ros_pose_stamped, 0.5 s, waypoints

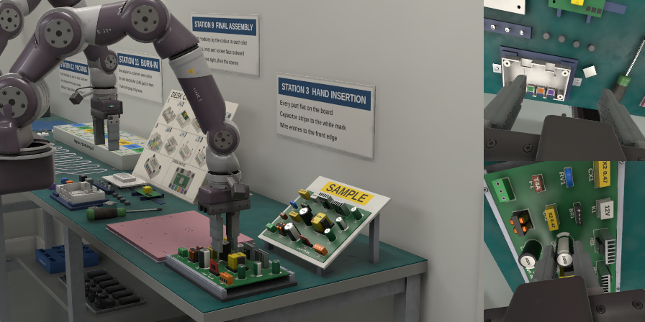R 407 -385 51, 0 0 -100, 100 1 0, 24. L 418 290 155, 0 0 -100, 0 -100 0, 94. Base. Camera -356 -1762 555, 49 84 -21, 86 -51 -1
right_pose: {position: {x: 0.4071, y: -0.3850, z: 0.0510}, orientation: {x: -0.705, y: -0.709, z: 0.001, w: 0.001}}
right_gripper: {position: 0.0238}
left_pose: {position: {x: 0.4181, y: 0.2901, z: 0.1546}, orientation: {x: -1.000, y: 0.000, z: 0.001, w: 0.000}}
left_gripper: {position: 0.0940}
base: {forward: 0.0000, left: 0.0000, turn_left: 0.000}

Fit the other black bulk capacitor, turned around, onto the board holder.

right_pose: {position: {x: 0.4071, y: -0.3849, z: 0.0424}, orientation: {x: -0.705, y: -0.709, z: 0.001, w: 0.001}}
right_gripper: {position: 0.0179}
left_pose: {position: {x: 0.4181, y: 0.2907, z: 0.1545}, orientation: {x: -1.000, y: 0.000, z: 0.000, w: 0.000}}
base: {forward: -0.0002, left: 0.0000, turn_left: 0.000}
